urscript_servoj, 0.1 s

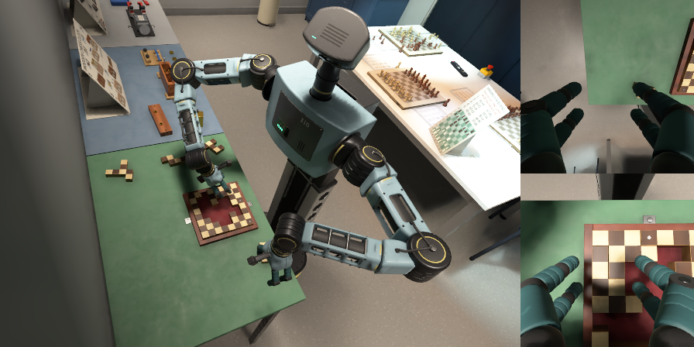R joints 71 47 -115 112 92 -65 -17, 249 -150 66, -47 11 -88, 22 98 1, 64, tips 19 -40 131, 19 40 131, -19 40 131, -19 -40 131. L joints 96 76 -104 130 -94 83 -50, 367 271 242, 0 0 -100, -22 -97 0, 59, tips 19 38 131, 19 -37 131, -19 -38 131, -19 38 131. Torso joints 792. Base. Camera 737 450 1101, -49 -42 -76, -79 59 18
servoj([1.2350, 0.8199, -2.0031, 1.9465, 1.6026, -1.1341, -0.2923]) # right
rq_move(110) # right
set_thumb([0.019, -0.040, 0.131]) # right
set_index([0.019, 0.040, 0.131]) # right
set_middle([-0.019, 0.040, 0.131]) # right
set_ring([-0.019, -0.040, 0.131]) # right
servoj([1.6821, 1.3337, -1.8204, 2.2638, -1.6420, 1.4436, -0.8647]) # left
rq_move(120) # left
set_thumb([0.019, 0.038, 0.131]) # left
set_index([0.019, -0.037, 0.131]) # left
set_middle([-0.019, -0.038, 0.131]) # left
set_ring([-0.019, 0.038, 0.131]) # left
set_torso([0.792])
set_base([0.000, 0.000, 0.0000])

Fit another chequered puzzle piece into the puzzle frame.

servoj([1.2841, 0.9506, -2.0603, 2.0535, 1.5663, -1.1669, -0.3744]) # right
rq_move(57) # right
set_thumb([0.019, -0.052, 0.131]) # right
set_index([0.019, 0.051, 0.131]) # right
set_middle([-0.019, 0.051, 0.131]) # right
set_ring([-0.019, -0.051, 0.131]) # right
servoj([1.6823, 1.3336, -1.8203, 2.2653, -1.6426, 1.4441, -0.8629]) # left
set_thumb([0.019, 0.037, 0.131]) # left
set_index([0.019, -0.038, 0.131]) # left
set_middle([-0.019, -0.039, 0.131]) # left
set_ring([-0.019, 0.039, 0.131]) # left
